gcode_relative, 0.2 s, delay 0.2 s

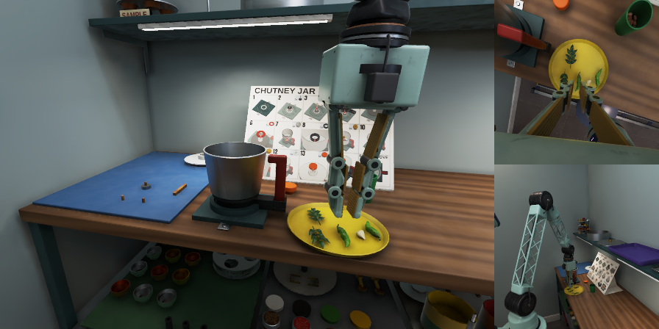R 500 -231 78, 1 1 -100, -84 -55 -2, 17. Camera 416 180 266, 55 -78 -30, -81 -58 1

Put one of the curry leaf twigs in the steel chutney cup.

G91 G1 X0.2 Y-0.1 Z-3.1
